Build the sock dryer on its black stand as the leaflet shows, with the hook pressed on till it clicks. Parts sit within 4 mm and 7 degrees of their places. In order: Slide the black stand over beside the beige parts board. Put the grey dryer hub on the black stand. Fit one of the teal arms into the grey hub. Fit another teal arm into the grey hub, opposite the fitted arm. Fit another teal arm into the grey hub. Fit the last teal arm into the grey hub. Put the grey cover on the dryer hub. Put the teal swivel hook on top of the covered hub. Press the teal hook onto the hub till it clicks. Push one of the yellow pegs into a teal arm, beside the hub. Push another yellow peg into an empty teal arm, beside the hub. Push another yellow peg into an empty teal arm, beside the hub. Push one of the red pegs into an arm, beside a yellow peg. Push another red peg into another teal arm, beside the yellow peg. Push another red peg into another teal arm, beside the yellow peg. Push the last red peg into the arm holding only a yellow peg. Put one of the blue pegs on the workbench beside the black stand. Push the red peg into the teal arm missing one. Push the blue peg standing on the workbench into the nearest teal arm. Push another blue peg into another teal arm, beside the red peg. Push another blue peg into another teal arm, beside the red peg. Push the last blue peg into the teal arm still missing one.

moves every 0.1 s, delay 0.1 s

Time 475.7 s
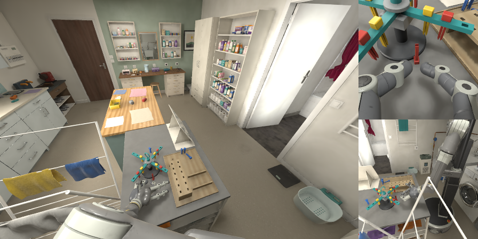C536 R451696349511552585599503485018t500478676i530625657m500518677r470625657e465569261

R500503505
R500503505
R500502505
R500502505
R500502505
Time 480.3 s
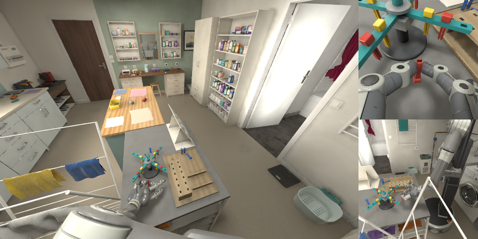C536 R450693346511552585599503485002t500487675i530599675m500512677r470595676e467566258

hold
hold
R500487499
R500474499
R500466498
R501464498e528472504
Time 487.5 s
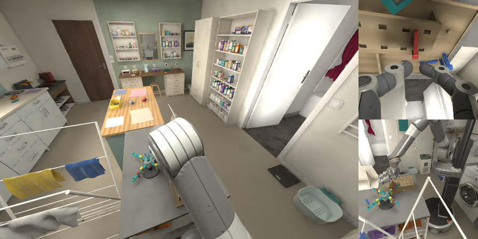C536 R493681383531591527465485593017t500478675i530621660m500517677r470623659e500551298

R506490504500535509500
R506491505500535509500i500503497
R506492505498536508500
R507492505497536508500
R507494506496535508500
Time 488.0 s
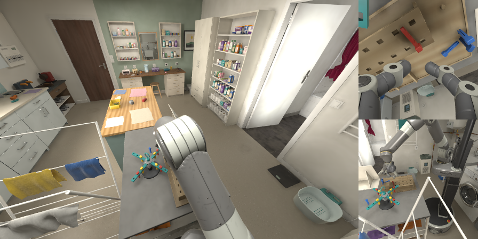C536 R497676385527596505535486592022t500476675i530625657m500521678r470625657e502554305

R507494505495535508500
R507496505494535508500
R508497505493535507500
R508498505491534506500
R508499505490533506500
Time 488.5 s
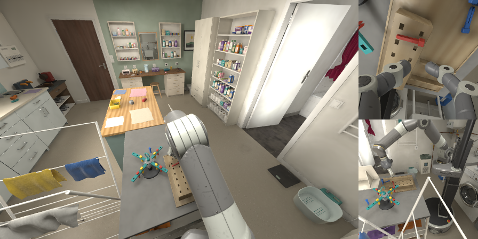C536 R500673388508598481587502549022t500476675i530625657m500521678r470625657e508560316

R508501505489532507500
R509502505487533507500
R509503505485533507500
R509504505484532507500
R509506505482531507500
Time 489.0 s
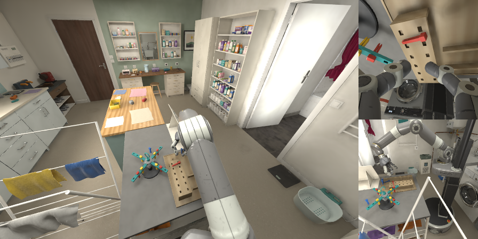C536 R504674390475588460596518478022t500476675i530625657m500521678r470625657e517570329

R509507504480530507500
R509507503479528507500
R509507503479527508500
R508508503480524508500
R507508502480521508500
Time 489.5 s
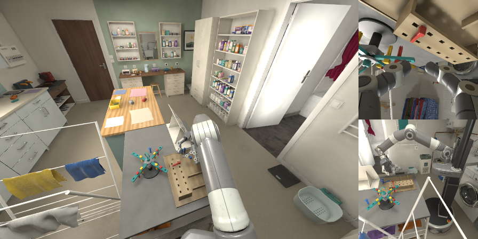C536 R507677392443567453571510430022t500476675i530625657m500521678r470625657e531584341

R505508501481518508500
R503509500484515507500
R501516499491509504500
R498522498
R496521497500500501500
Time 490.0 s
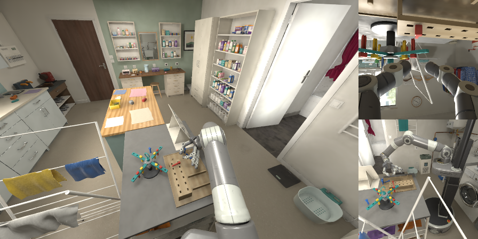C536 R508683393425548455549495413022t500476675i530625657m500521678r470625657e537596346

R496516498
R499509499
hold
hold
hold
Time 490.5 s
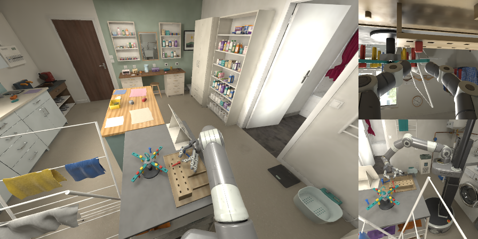C536 R507689392424547454550496413022t500476675i530625657m500521678r470625657e537599346

R496508497
R493515495
R492516495
R494513496
R496510497
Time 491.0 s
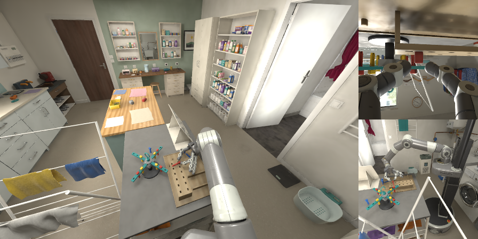C536 R504695390424547454550496413022t500476675i530625657m500521678r470625657e535601347

R497509498
R498505499
hold
hold
R500501500498500504500
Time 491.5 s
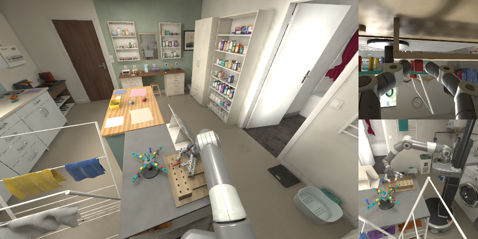C536 R503697389424547455549496413022t500477675i530625657m500521678r470625657e534603347

R501502500495500508500t500499501
R501502500495501508500
R501501499497501506500
R500500499499500503500
hold
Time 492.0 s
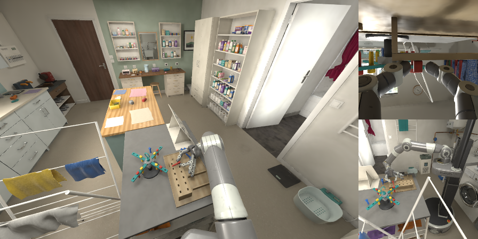C536 R503698389419535452550496413023t500476676i530625657m500521678r470625657e541610349

hold
Rt500501500
Rt500505500m500496500
Rt500506500m500495500
Rt500506500m500495500
Rt500506500m500495500
Rt500506500m500495500
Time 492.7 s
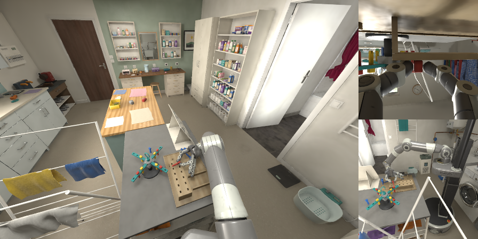C536 R503698389419535452550496413012t500482676i530625657m500517678r470625657e541610349

Rt500506497i500499501m500491496r500499501
Rt500517491i500494506m500473486r500495504
Rt500527485i500493506m500458474r500493506
Rt500530484i500493506m500456472r500493506
R500498500t500529484i500492506m500456472r500492506
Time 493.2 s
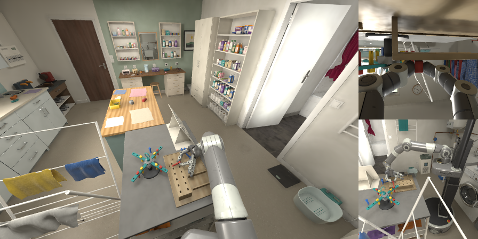C536 R503698389419535452550496413007t500484675i530619662m500515677r470620661e541610349

R500494500i500492506r500492506
R500484500i500492506r500492506
R500473500i500492505r500492505
R498464499i500493505r500492505
R494459499502498500500
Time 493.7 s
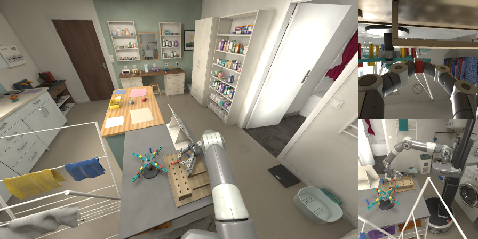C536 R503689389419535453549496413007t500485675i530607670m500515677r470607670e540600347

R486457499510491498500i500496502r500494503
R478457498519484496500i500502499
R471457498523480496500i500502498r500495502
R467458498525478496500i500499500r500495502
R465461500527477497500i500498501r500495502
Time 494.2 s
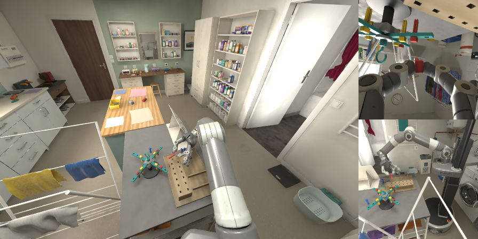C536 R493665388434554448569517430007t500485675i530606671m500515677r470599674e529578337

R463463502528476497500t500528485i500495502
R462467504527476497500
R461473506526477497500i500496502
R461478508526477497500i500494502
R460482509525477497500
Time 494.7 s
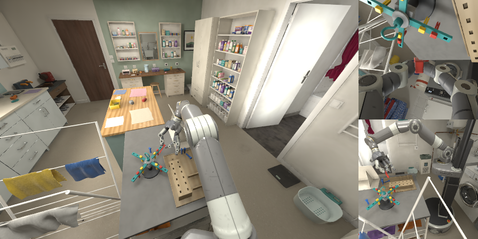C536 R472648391460582460592537483007t500485675i530600674m500515677r470595676e515564323

R458486511525476497500
R457492512525476498500e474496482
R456497511524476498500
R456501508523476497500
R456507506521476497500
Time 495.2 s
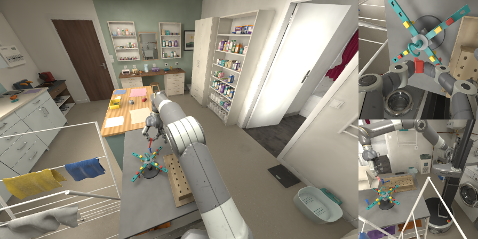C536 R449643397477597488587526543007t500485675i530594676m500515677r470595676e502563315

R457512504520476497500
R460514501518477497500
R464515498516479497500
R471517497514481497500
R478520496512484498500
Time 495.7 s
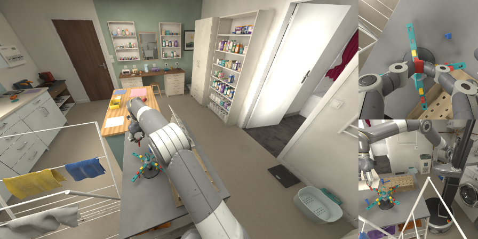C536 R426649399483598512559500581007t500485675i530594676m500515677r470595676e491565309

R487526497507491499500
R494531498
R498534500
R500533500
R501526500
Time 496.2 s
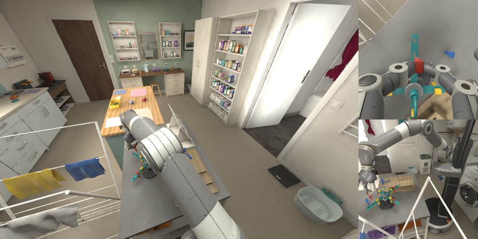C536 R421667398483597518549492587007t500485675i530594676m500515677r470595676e488569309

R501517500
R501508500
R501502500
hold
hold
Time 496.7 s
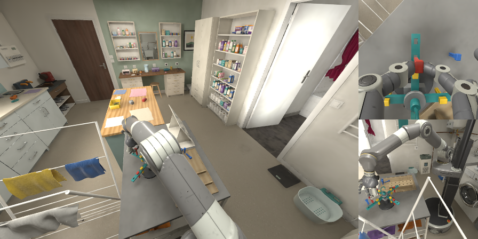C536 R421671398483597519549492587007t500485675i530594676m500515677r470595676e487570310

R499502501
R498504501
R499504500
R500504500
R501506500
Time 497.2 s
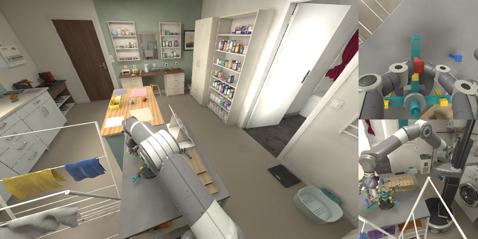C536 R420673398483597519549492587007t500485675i530594676m500515677r470595676e486571311

R501508500
hold
R500501500
hold
hold
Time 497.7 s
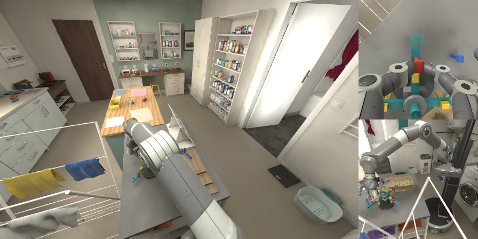C536 R420675398483597519549492587007t500485675i530594676m500515677r470595676e486572311

R500510500
R501520499
R501526499
R500525499
R500516499
